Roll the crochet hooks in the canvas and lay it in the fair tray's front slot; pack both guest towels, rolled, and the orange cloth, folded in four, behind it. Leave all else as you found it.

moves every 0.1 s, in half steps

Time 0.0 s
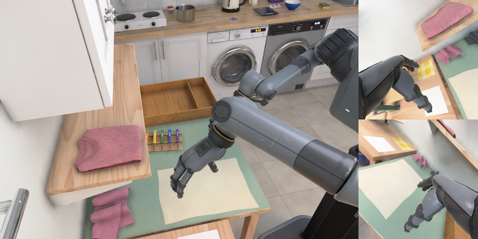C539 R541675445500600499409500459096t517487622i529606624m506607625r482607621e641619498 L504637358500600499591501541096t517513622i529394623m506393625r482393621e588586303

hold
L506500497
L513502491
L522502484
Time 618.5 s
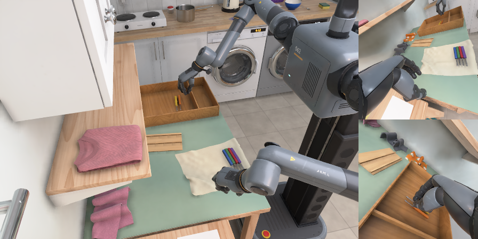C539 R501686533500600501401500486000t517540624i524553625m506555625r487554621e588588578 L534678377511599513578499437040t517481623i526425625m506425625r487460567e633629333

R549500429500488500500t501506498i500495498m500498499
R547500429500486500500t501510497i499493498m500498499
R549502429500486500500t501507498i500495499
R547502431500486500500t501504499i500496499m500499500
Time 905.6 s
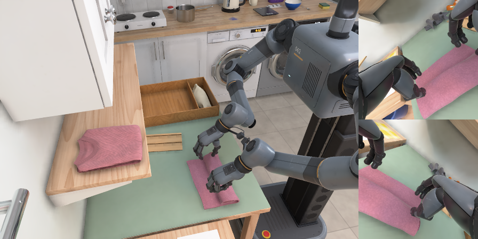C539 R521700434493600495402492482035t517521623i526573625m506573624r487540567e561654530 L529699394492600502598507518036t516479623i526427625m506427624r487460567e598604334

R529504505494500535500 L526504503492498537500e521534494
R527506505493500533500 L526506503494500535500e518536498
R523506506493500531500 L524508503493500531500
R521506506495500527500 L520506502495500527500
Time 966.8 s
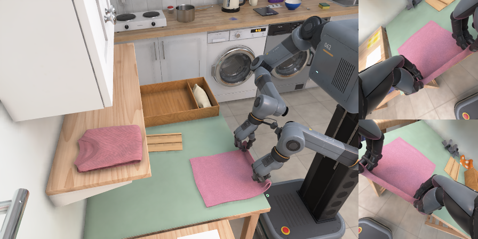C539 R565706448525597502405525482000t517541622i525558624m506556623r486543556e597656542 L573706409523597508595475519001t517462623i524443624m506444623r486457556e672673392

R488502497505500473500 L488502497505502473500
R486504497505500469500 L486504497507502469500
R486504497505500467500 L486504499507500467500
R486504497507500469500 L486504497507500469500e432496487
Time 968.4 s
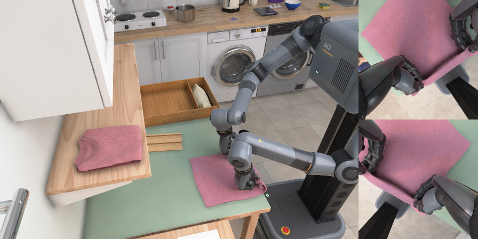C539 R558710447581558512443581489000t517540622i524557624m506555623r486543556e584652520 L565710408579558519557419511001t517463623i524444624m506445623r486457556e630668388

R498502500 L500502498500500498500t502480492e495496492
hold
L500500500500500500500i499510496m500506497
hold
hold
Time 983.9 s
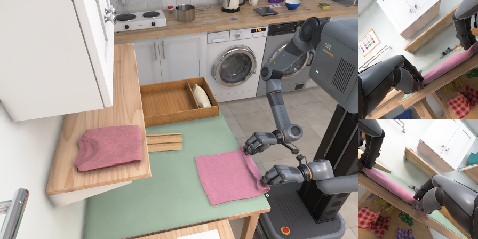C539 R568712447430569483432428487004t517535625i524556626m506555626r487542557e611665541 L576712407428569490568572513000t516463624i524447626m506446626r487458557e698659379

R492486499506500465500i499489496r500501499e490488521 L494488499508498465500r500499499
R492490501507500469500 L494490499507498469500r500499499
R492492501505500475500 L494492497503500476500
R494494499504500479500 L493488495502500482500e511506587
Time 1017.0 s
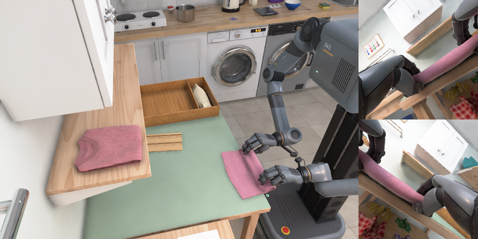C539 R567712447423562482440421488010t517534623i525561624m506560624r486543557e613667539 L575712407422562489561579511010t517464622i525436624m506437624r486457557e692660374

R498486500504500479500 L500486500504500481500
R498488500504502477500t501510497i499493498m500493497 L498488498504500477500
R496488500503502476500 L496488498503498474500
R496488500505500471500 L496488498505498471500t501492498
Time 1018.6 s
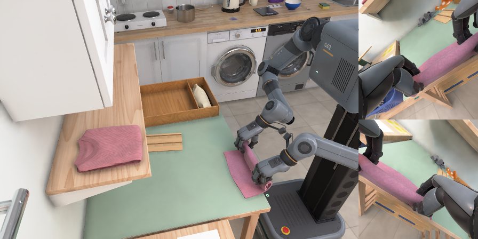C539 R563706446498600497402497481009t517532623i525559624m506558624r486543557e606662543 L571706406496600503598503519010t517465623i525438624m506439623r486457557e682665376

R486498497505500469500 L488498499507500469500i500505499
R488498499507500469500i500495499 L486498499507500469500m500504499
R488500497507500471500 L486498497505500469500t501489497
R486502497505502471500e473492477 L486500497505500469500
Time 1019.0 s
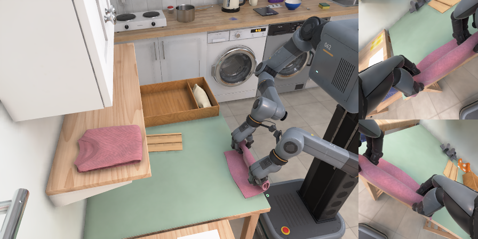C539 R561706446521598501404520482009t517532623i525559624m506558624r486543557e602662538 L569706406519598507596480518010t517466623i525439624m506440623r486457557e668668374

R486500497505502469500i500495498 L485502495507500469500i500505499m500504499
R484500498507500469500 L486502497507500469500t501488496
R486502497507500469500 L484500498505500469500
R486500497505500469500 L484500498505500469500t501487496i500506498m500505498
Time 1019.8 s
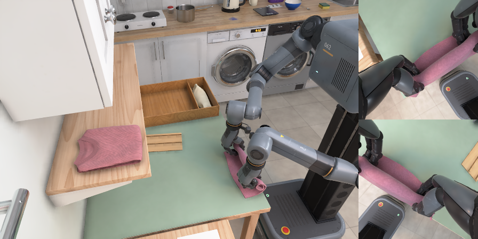C539 R556707445561579509422561485008t517532623i525558624m506557623r486543557e592658525 L564707405559579515578439515009t517466623i525440624m506441623r486457557e642668378

R486506497503500476500 L486506497505500475500
R486506497504500477500 L488506497503500476500
R488508499505500475500 L488508497503502476500
R488508497505500475500 L488508499505502475500e452480499
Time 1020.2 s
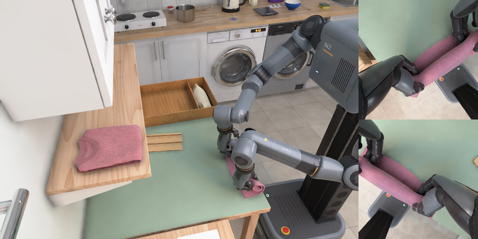C539 R554708445575566511436576488008t517533623i525558623m506557623r486543557e588655518 L562708405573566517565425512009t517466623i525440624m506441623r486457557e632666380

R488508497504500477500 L488508499506500477500e453474489
R494506499503500486500 L492506497503498486500e471482491
hold
hold
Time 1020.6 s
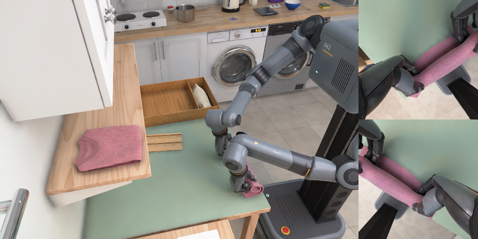C539 R553709444580558512443581489008t517533623i525558623m506557623r486543557e585653513 L560709404579559519558419511009t517466624i525440624m506441623r486457557e625662379

hold
hold
R498498500 L498498498
R496496500500500502500 L498498498500502502500e499494488
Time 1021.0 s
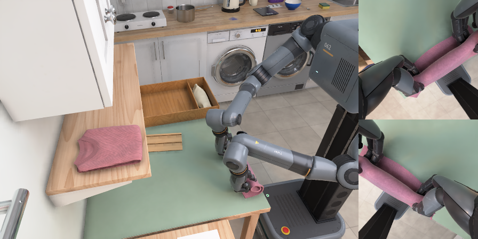C539 R553708445580559512442581489008t517533623i525558623m506557623r486543557e585653513 L560708404578559519558419511009t517466624i525440624m506441623r486457557e625662378

Rt501509498i500497500m500498500r500499502 L498496500t501490497i500503499m500502499r500501502e498490482
R498496500498500502500t500502500i500502501m500503501r500499505 L500496500498500502500t500498499i500499500m500498500r500501505e498492484
R498498500498500504500t500496501i501506501m500507501r500498509 L498496500t500505500i500496501m500495501r500502509e499492486
R498498500499502506500t500498500i500504500m500505500r500498507 L496498500498500504500t500504500r500502507e501492486
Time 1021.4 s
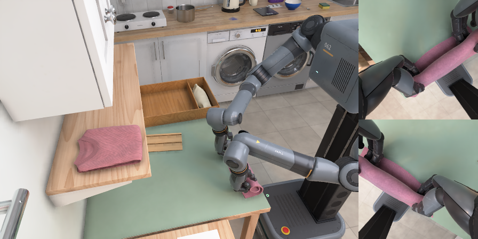C539 R552708445578561512440579489016t517530624i525562625m506562625r487541564e585653514 L560708404577561518560421511016t517470624i525437624m506437624r487459564e625660375

R498498500497502512500t500495500i501506500m500507500r500499505 L496498500497500514500t500506500i500495501m500495501r500501505
R498498500496500521500t500498500i500503500m500502500 L498498498496500523500
R498498500495500527500t500497500i500504500m500503500 L500498500495500527500t500504500i500497500m500497500
R498498498495500527500i500502500 L500498500495500527500t500501500
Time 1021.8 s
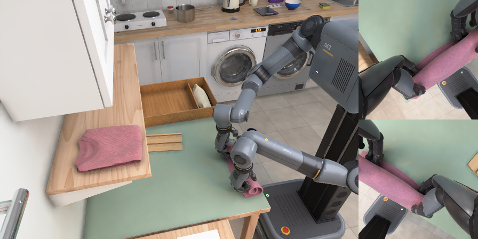C539 R551708444567574509428568486023t517527624i525567625m506567625r487540567e587655518 L559708404566574515572432514026t517475624i525432625m506433625r487460567e630661372

R498500498495500527500t500497500i500502500m500503500 L498500498495500527500t500501500i500498500m500498500
R494500501495500527500 L496500498495500527500t500501500i500498500m500498500
R496500500495500527500t500497500i500502500m500502500 L496500498495498527500t500502500m500498500
R496500500495500527500m500502500 L496500500495498527500i500499500
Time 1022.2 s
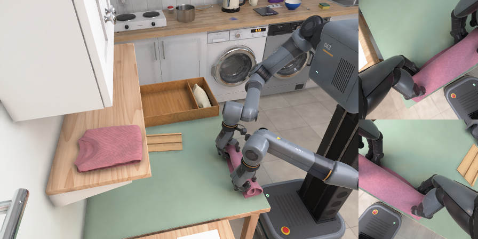C539 R549708444551586506415551484029t517524624i526569625m506569625r487540567e590657524 L557708404549586513584449516029t517476624i526430625m506430625r487460567e638662369

R498500498495500527500t500498500i500502500m500502500 L498500500495500527500t500502500i500498500m500498500
R498500498497500526500i500502500m500502500e509502525 L498500498495500527500t500502500
R498498500495500529500t500498500i500503500m500502500 L496498498495500529500t500503500i500498500m500498500
R496496500493500533500t500498500i500502500 L496498498493500533500t500502500
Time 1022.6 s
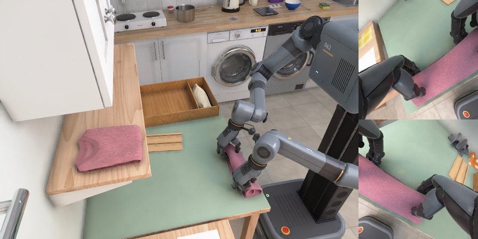C539 R548708444534594503407534483033t517522624i526572625m506572625r487540567e593658530 L556708403533594509592466518033t517478624i526428625m506428625r487460567e646663367

R498494500493500533500t500497500i500502500m500502500 L500496500493500533500t500503500i500497500m500497500
R502492500495500531500 L502492502493500533500t500502500i500498500m500498500
R504482500495500525500t500497500i500502500m500503500 L504482500497500524500t500503500i500497500m500497500
R504476502496500517500m500502500 L504474500498500516500
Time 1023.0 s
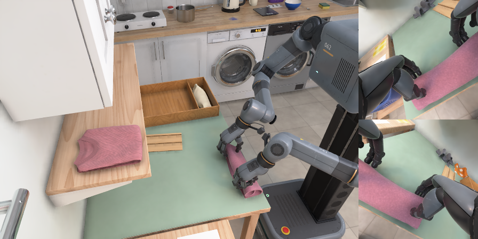C539 R548705444510599498402510482039t517519624i526574625m506575625r487540567e597660535 L555705403509599505598490518040t517481624i526425625m506425625r487460567e656664366

R506472501497500512500t500497500i500503500m500503500 L506470501497500512500t500502500i500498500m500498500
R508476503499500512500i500502500 L508474503497500512500
R512486503498500516500t500496500i500504500m500503500 L510486501497500514500t500504500i500497500m500497500
R514494503496500519500t500498500i500502500m500501500 L514496501496500519500t500502500i500498500m500498500
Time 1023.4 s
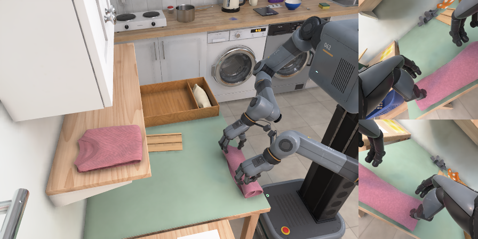C539 R549701444499600496402498481045t516516624i526578625m506578625r487540567e599660537 L557701404498600503598501518045t517484624i526423625m506422625r487460567e661663366

R516500502496500521500t500496500i500504500m500504500 L516500502496500521500t500505500i500495500m500495500
R517504504496500521500t500498500i500502500m500502500 L516502502496500521500t500502500i500498500m500499500e544496501
R519504504496500521500t500495500i500505500m500505500 L519504504496498521500t500505500i500495500m500495500e545494505
R519506504496500521500t500498500i500502500m500502500 L521506504496500521500t500502500i500498500m500498500
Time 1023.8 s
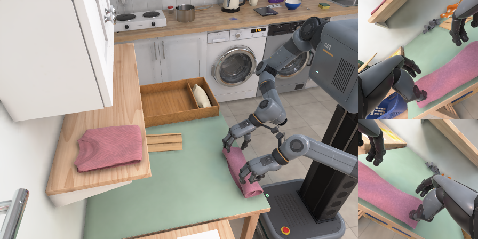C539 R552702445483598493403482482053t516512624i527582625m506582625r487540567e603661541 L560701404482598500597517519053t517488624i527418625m506418625r487460567e671663366

R523508504496500521500t500494500i501505500m500506500e516502514 L523508504496500521500t500506500i501495500m500494500
R527510505496500521500t500498500i500502500m500502500 L524510503496500521500t500502500i500498500m500498500
R527510505496500521500t501494500i501506500m500506500 L525512505496500521500t500506500i501494500m500494500
R525514505498500518500 L525512505496500519500
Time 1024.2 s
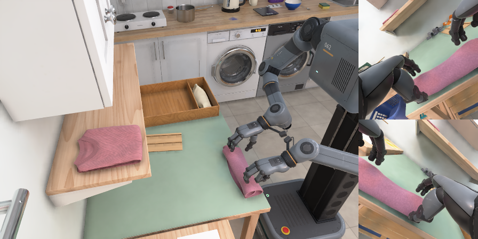C539 R557704446468594490407467483063t517507624i527587625m506587625r487540567e608662544 L565704405467595497593533517063t516493624i527413625m506413625r487460567e683662370

R514510503499500510500 L517508504497500512500
hold
hold
R498500500500500500500
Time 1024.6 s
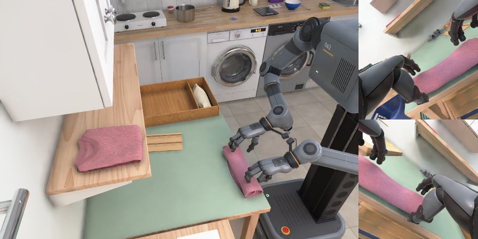C539 R558704446465593490408464483067t517505624i527589625m506589625r487540567e609663544 L566704406464593496592536517068t516495624i527411625m506411625r487460567e687662373

hold
Rt500499500i500501500m500501500
R498500498500500498500 L498500498500500498500
R492500497499500494500t500497500i500502500m500502500 L492500499501500494500t500502500i500498500m500498500
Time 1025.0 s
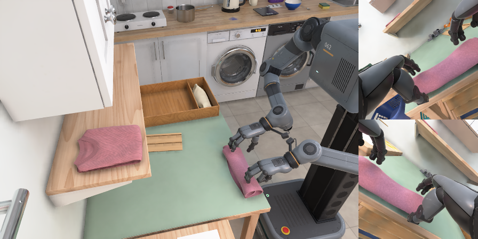C539 R558704446466594490408465483069t517504624i527590625m506590625r487540567e609663544 L566704405465594496592535517068t516495624i527411625m506411625r487460567e687662372

R486500497501500490500t500498500 L488500497503500492500
R484498498503500488500t500497500i500503500m500503500 L483498496503500488500t500504500i500497500m500497500
R481498496503500486500t500497500i500503500m500503500 L481500496503500486500
R479498494504500483500t500497500i500503500m500503500 L479500496504500481500t500504500i500497500m500497500
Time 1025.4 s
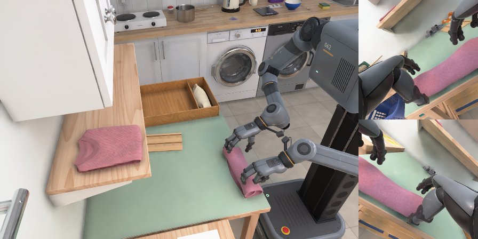C539 R555704445476597492405475482076t517500624i528593625m506593625r487540567e607662543 L563705405474597499595526518075t516499624i528408625m506408625r487460567e680662370

R477500494504498479500t500495500i500505500m500505500 L477500496504500477500i500497500m500497500
R477500496504500477500t500497500i500503500m500503500e475490489 L479500496504500477500t501503500i500496500m500496500
R482500498504500477500t500495500i500505500m500505500 L484500498506500477500t501503500i500497500m500496500
R490502497504500479500 L490500499504500479500m500498500
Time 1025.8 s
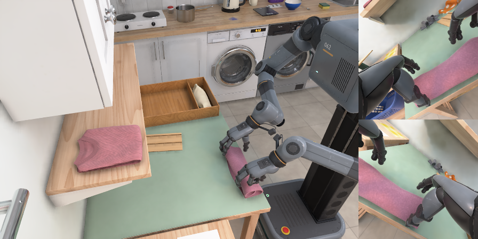C539 R551705444492600494402492481087t517495624i528599625m506598625r487540567e602661540 L559705404491600502598508519083t517503624i528403625m506403625r487460567e669663367

R496506498503500488500 L496506500503500488500t500501500
R500514500t500501500i500499500 L500514500
R500520502t500501500i500499500 L502520500
R502524502 L502524500t500499500
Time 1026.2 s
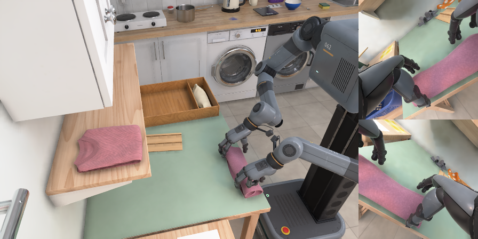C539 R551708444496600496402495481088t517495624i528599625m506600625r487540567e602661539 L559708404495600503598505519084t517504624i528403625m506403625r487460567e667664367

R502522500 L500522500t500496501m500501500
R500520500 L500520500t500499500e500500500
R500516500 L500516500t500497501e500500498
R500510500 L500510500t500493501i500502501m500503500r500500498e500502500
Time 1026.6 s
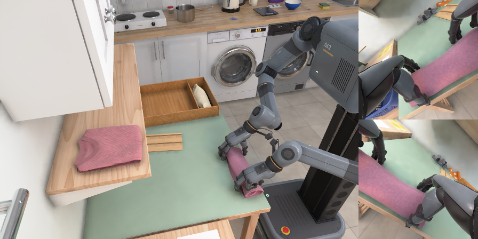C539 R551712444496600496402495481088t517494624i528599625m506600625r487540567e603662538 L559712404495600503598505519081t517501624i528403625m506404625r487460567e667664367

R500504500 L500504500t500489501i500505501m500505500r500500497e500502502
Lt500490501m500505500r500500497
R500500500 Lt500508499i500498499m500497500r500500502
Lt500511498
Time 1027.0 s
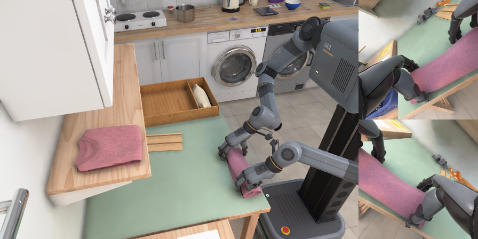C539 R551713444496600495402495481088t517494624i528599625m506600625r487540567e603662538 L559713404495600503598505519075t517497625i528406626m506406625r487460565e667664367

hold
L500500502
hold
hold
R502500500t500502500i500499500 L502500500t500497501i500503500m500502500
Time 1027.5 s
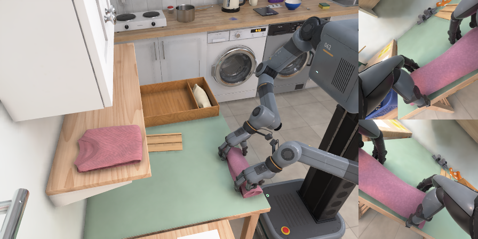C539 R551713444496600495402495481088t517494624i528599625m506600625r487540567e603662538 L559713404495600503598505519083t517503623i528403625m506404625r487460567e667664367

R504500500t500504501m500498500r500500499 L504500500498500502500t500494501i500501500m500501500r500500499
R504500502500500502500t500501500i500499500r500500499 L504500502t500497500m500501500r500500499
R504500502t500503500i500496500m500496500r500500501 L504500502t500497500i500503500m500504500r500501500
R504500502m500496500r500500501 L504500502t500497500r500500501
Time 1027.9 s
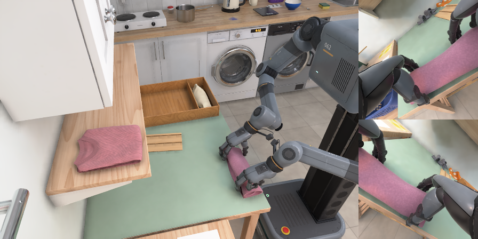C539 R552713444495600495402494481083t517497624i528596625m506597625r487540566e603662539 L560713404494600502598506519077t517499624i528406625m506406625r487460566e668664368

R504500500t500505500i499494500m500496500 L504500502500500502500t500496500m500505500
R504500500t500503500i500497500m500495500 L504500502i500503500m500505500
R506500501500500502500t500505500i500497500m500495500 L504500502t500497500i499506500m500505500
Rt500507500i500497500m500495500 L504500500t500497500i500503500m500505500
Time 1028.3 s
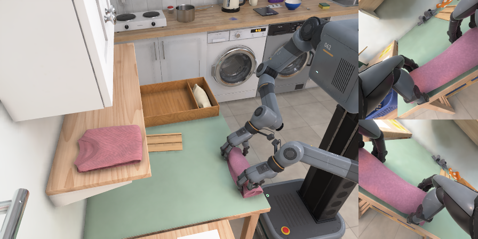C539 R553713444494600496402494481072t517502624i528591625m506591625r487540567e604662539 L561713405493600502598507519067t517495624i527411625m506412625r487460567e669664368

R504500502498500502500t500504500i499494500m500495500 L504500500498500502500t500497500i500505500m500505500
R506500501498500504500t500507500i500497500m500495500 L506500501498500504500t500497500m500505500
R508500501499500506500t500504500i500495500m500495500 L506500503499500506500t500494500i499505500m500505500
R508500501499500506500t500507500m500495500 L506500501499500508500t499497500m500505500
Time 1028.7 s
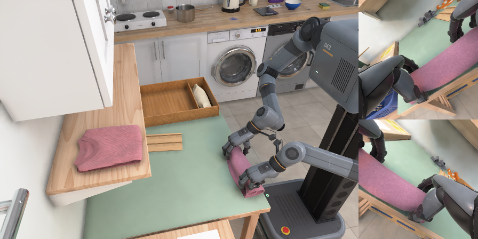C539 R554713445491599495402490481060t517509624i527586625m506585625r487540567e605663540 L562713405490599501598510519057t517491624i527416625m506418625r487460567e671664368

R506500501499500506500t500504500i499494500m500495500 L508500501499500506500t499495500i500504500m500506500
R506498501499500508500t500507500m500495500 L506498501499500506500i500504500
R506498501499500508500t500504500i499494500m500495500 L506498501499500508500t500494500i500505500m500506500
R506500501499500506500m500494500 L506500499499500508500t500496500i500505500
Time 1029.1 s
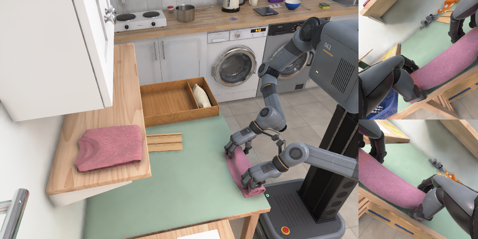C539 R555712445486599494403485481048t517515624i527580625m506579625r487540567e607663541 L563712405484599500597515518047t517486624i526421625m506424625r487460567e675664369

R506500501499500506500t500503500i500495500m500494500 L504500500499500506500t500494500i499506500m500506500
R506500501499500508500i499494500m500494500 L504500502499500506500i499506500
R504500502499500506500t500504499i499494499m500495499e498498504 L504500502499498506500t500495500i499506500
Rt500505499i500495499 Lt500495499
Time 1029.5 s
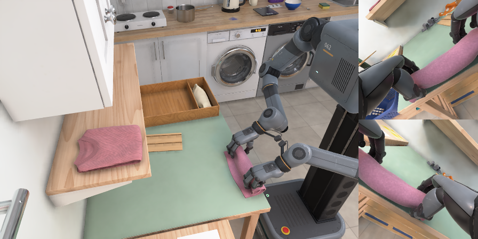C539 R556712445481598493404480482038t517518624i526574625m506572625r487540567e607663542 L564712405479598499596520519036t517481624i526427625m506429625r487460567e678664371

R500502500500500502500t500505500m500498500 L500502500500500502500t500495499i500504499m500504499r500500499
Rt499500500i500500501 Lt501490498i500506498m500507498r500500497
Rt500505499i500498500m500497499r500500498 Lt501487497i499507498m500509497
Rt500511498i500494499m500494498r500500497 Lr500500497
